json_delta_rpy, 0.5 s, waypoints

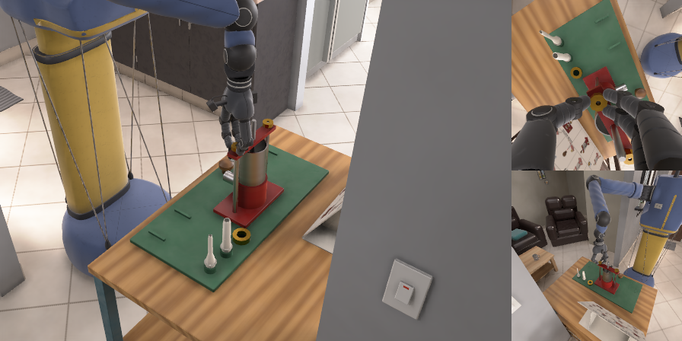R 860 -279 1141, 0 0 -100, -86 51 0, 19, tips 0 -22 176, 15 20 178, -15 21 178. Base. Camera 1561 -1261 2030, -42 65 -63, 82 58 5

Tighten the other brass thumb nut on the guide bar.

{"arm": {"position": {"x": -1.4, "y": -0.6, "z": 0.1}, "rotation": {"roll": -0.5, "pitch": 0.3, "yaw": -57.4}, "grip": 0.03, "thumb": {"thumb_x": 0.0, "thumb_y": 10.7, "thumb_z": -4.1}, "index": {"index_x": 0.0, "index_y": -7.8, "index_z": -3.1}, "middle": {"middle_x": 0.0, "middle_y": -8.9, "middle_z": -3.4}}}
